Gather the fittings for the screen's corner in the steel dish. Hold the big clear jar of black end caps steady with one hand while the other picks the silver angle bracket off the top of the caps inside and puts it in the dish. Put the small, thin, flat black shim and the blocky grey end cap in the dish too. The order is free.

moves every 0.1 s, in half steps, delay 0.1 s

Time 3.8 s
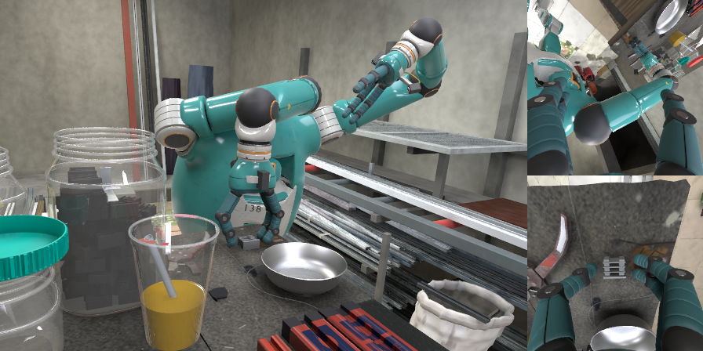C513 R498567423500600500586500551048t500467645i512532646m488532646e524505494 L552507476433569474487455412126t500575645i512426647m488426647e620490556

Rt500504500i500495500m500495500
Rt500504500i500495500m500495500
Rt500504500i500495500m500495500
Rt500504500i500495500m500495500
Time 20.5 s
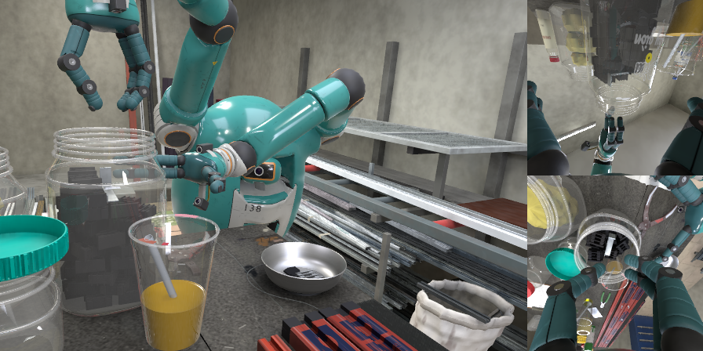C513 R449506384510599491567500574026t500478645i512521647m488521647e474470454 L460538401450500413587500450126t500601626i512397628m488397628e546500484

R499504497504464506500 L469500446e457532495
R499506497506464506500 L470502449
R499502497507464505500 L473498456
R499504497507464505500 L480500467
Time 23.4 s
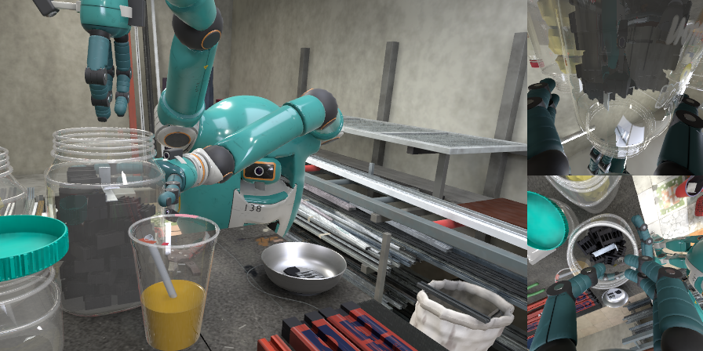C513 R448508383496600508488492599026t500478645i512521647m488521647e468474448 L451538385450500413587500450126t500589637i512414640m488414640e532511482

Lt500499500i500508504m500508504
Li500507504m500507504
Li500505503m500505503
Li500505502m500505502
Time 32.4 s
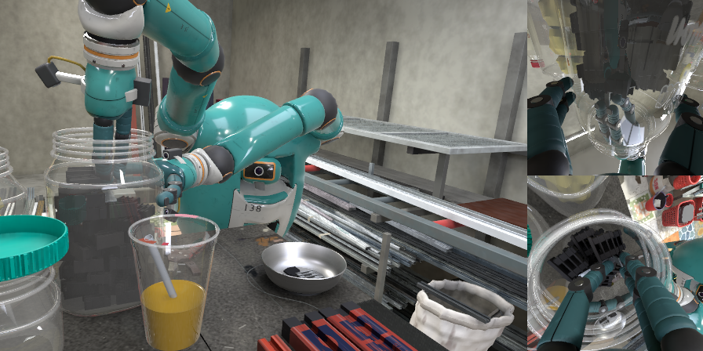C513 R448529383484594531492467594008t500489652i512515656m488514656e471490437 L451538385450500413587500450126t500588638i512434647m488434647e532512482

hold
Rt500498500
hold
Rt500498500
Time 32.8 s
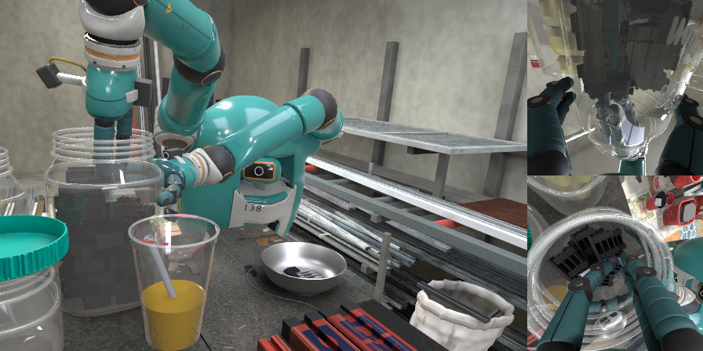C513 R448529383484594531493468594009t500488652i512515656m488514656e471490437 L451538385450500413587500450126t500588638i512434647m488434647e532512482

Rt500498500
Rt500504499
hold
hold
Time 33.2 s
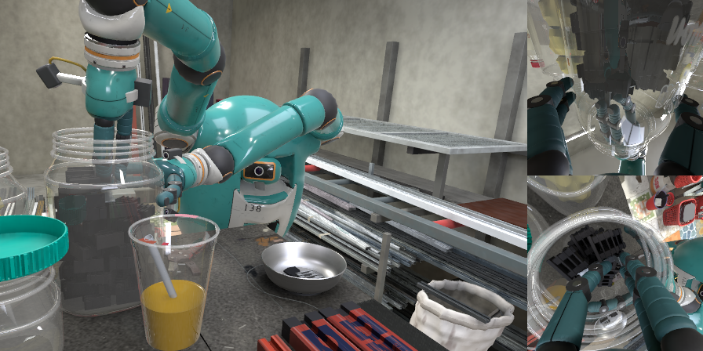C513 R448529383484594531493468594010t500487652i512515656m488514656e471490437 L451538385450500413587500450126t500588638i512434647m488434647e532512482

Rt500504499
Rt500504499
Rt500504499
Rt500504499
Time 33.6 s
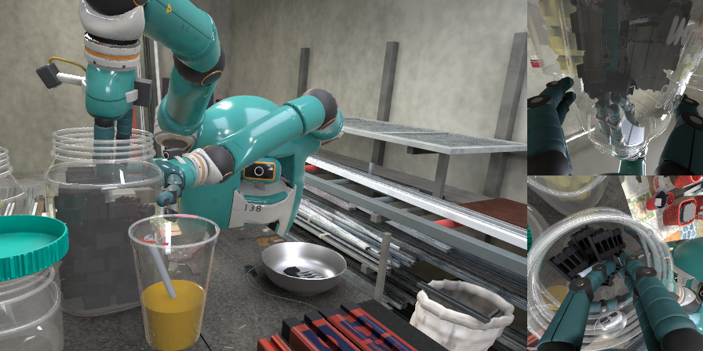C513 R448529383484594531493468594004t500493650i512515656m488514656e471490437 L451538385450500413587500450126t500588638i512434647m488434647e532512482

Rt500503499
Rt500503499
R500506500497504501500t500502499
R500510500496508501500t500502499
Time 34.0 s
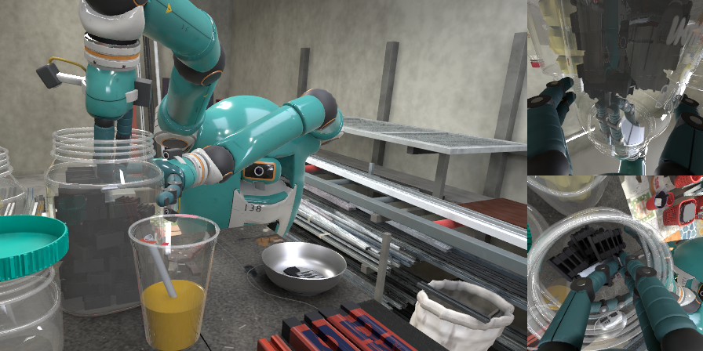C513 R448529383484594531493468594001t500496649i512515656m488514656e471490437 L451538385450500413587500450126t500588638i512434647m488434647e532512482

R500508500494510500500t500502499
R498506499493512502500t500502499
R498504499495512502500t500502499
R498502499497508501500t500502499
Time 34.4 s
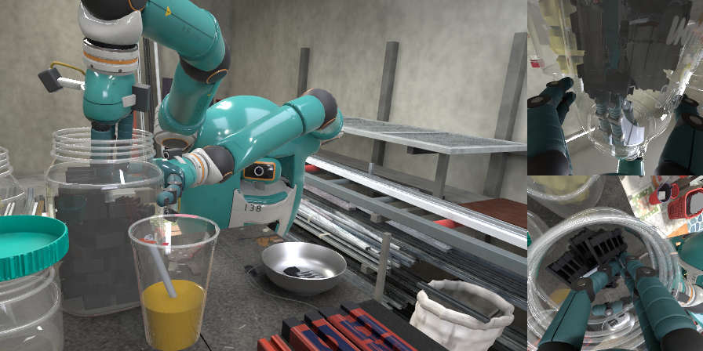C513 R448531383486595528501472596000t500499648i512515656m488514656e473489438 L451538385450500413587500450126t500588638i512434647m488434647e532512482

R499500497499504502500
R500500500t500501499
Rt500501499
Rt500501499
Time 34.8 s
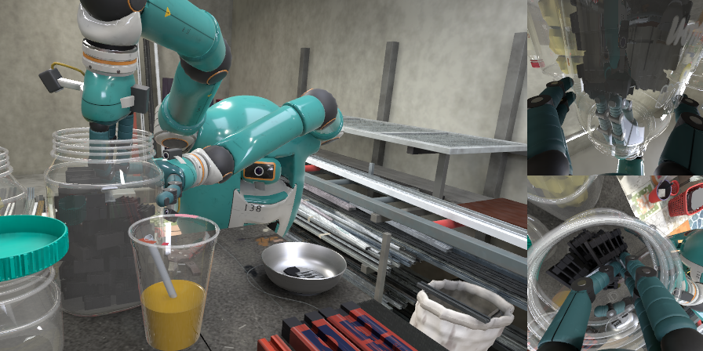C513 R448531382486595528504473596000t500500647i512515656m488514656e473489438 L451538385450500413587500450126t500588638i512434647m488434647e532512482

Rt500502498
Rt500502498
Rt500502498
Rt500503498
Rt500504497
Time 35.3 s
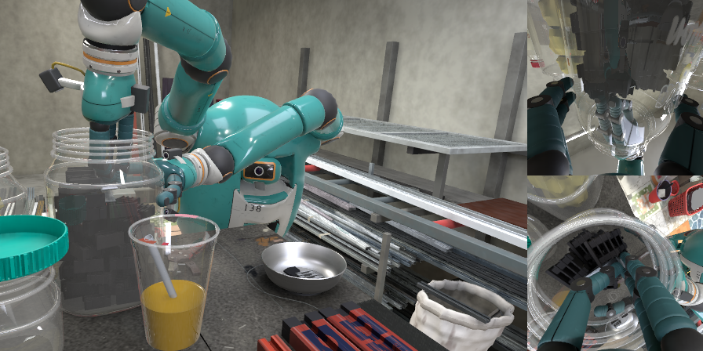C513 R448531383485595527504473596000t500502645i512515656m488514656e474489438 L451538385450500413587500450126t500588638i512434647m488434647e532512482

Rt500505497
Rt500506497
Rt500499499
Rt500501499
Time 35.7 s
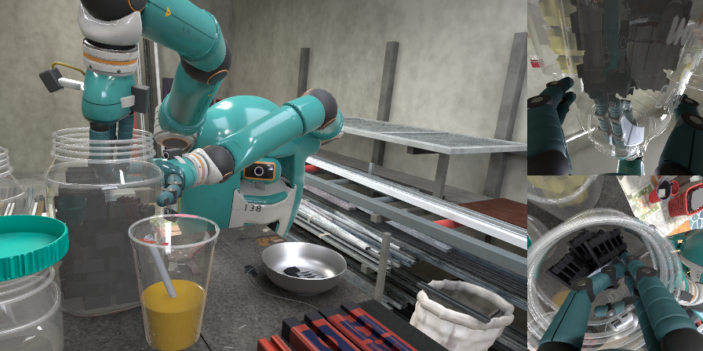C513 R448531383485595527504473596000t500506643i512516656m488514656e474489438 L451538385450500413587500450126t500588638i512434647m488434647e532512482

Rt500502498
hold
Rt500500499
Rt500498501
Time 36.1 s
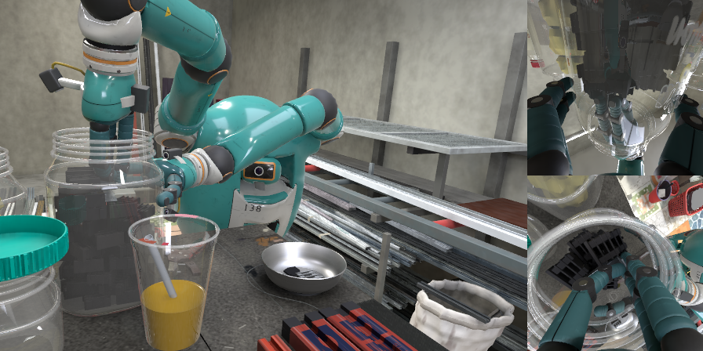C513 R448531383485595527504473596000t500506642i512516657m488514656e474489438 L451538385450500413587500450126t500588638i512434647m488434647e532512482

hold
Rt500498501
hold
hold
Rt500505498
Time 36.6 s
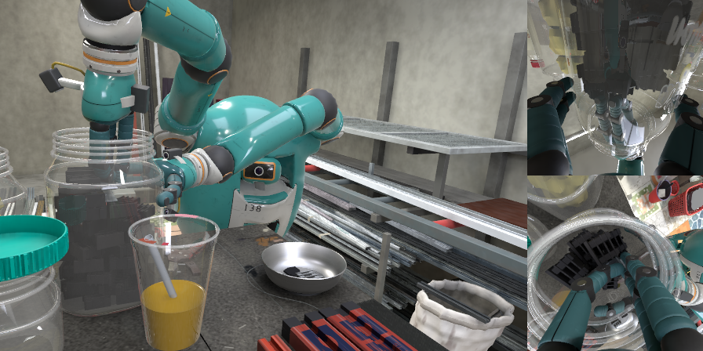C513 R448531383485595527504473596000t500503643i512515656m488514656e474489438 L451538385450500413587500450126t500588638i512434647m488434647e532512482

Rt500505498
hold
Rt500505498
hold
Rt500505497
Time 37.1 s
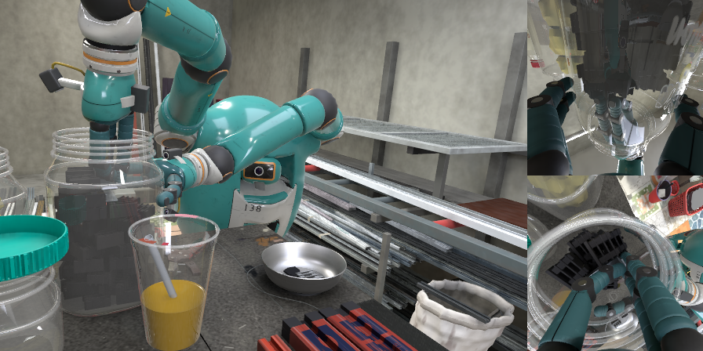C513 R448531383485595527504473596000t500507642i512516657m488514656e474489438 L451538385450500413587500450126t500588638i512434647m488434647e532512482

hold
Ri500496499
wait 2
R500492500
R501484498498500499500
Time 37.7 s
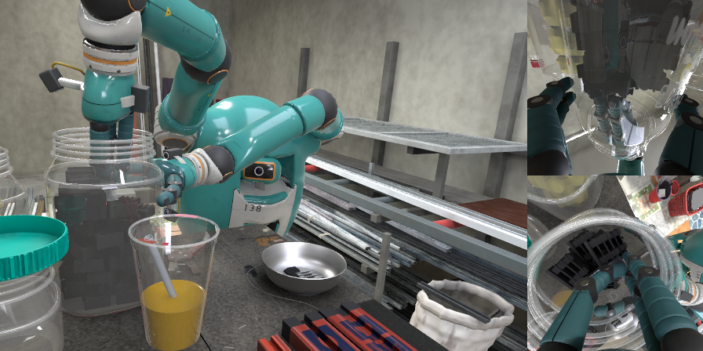C513 R448531383486595527504473596000t500508641i512517656m488515656e474489438 L451538385450500413587500450126t500588638i512434647m488434647e532512482

R499480497
R498482499
R500490500
hold
